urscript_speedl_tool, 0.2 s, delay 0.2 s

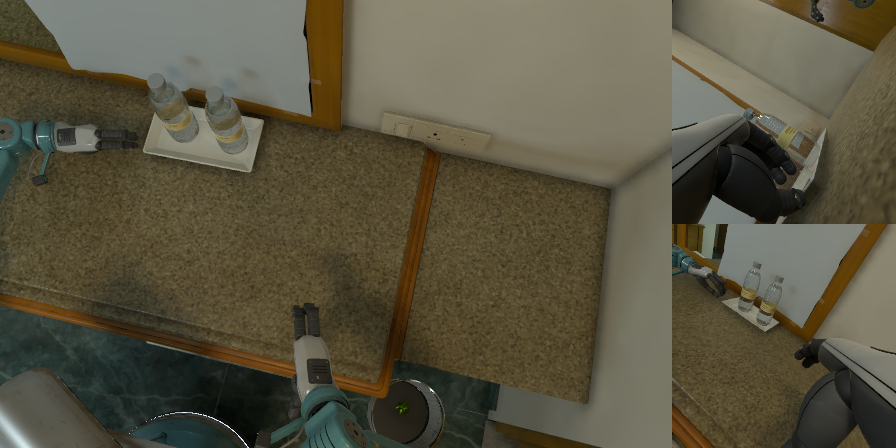R -64 927 31, -29 96 5, 5 -3 100, 96, tips 15 -33 109, 21 127 110, 4 127 111. L -436 1098 482, 70 68 23, -72 68 14, 17, tips 15 -31 124, 21 -63 125, 4 -62 125. Camera 1900, 0 96 27, 100 0 0

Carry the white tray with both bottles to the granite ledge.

speedl(in_tool([0.000, 0.000, 0.000, 0.00, 0.00, 0.00]), a=5) # right
rq_move(0) # right
set_thumb([0.000, 0.000, 0.000]) # right
set_index([0.000, 0.000, 0.000]) # right
set_middle([0.000, 0.000, 0.000]) # right
speedl(in_tool([0.010, -0.003, 0.074, 0.00, 0.00, 0.00]), a=5) # left
rq_move(210) # left
set_thumb([0.000, 0.000, 0.000]) # left
set_index([0.000, 0.000, 0.000]) # left
set_middle([0.000, 0.000, 0.000]) # left
